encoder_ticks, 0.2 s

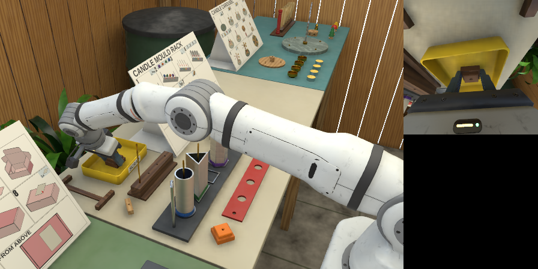R joints -1 77 40 -32 65 -81, 816 -98 25, 5 -47 -88, 99 10 0, 43. Torso joints 545. Base. Camera 150 509 686, 42 -72 -55, -86 -51 1
2042,2919,2499,1689,2785,1122,43,545,0,0,2048

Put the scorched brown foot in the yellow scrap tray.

2043,2923,2497,1694,2786,1118,57,544,0,0,2048
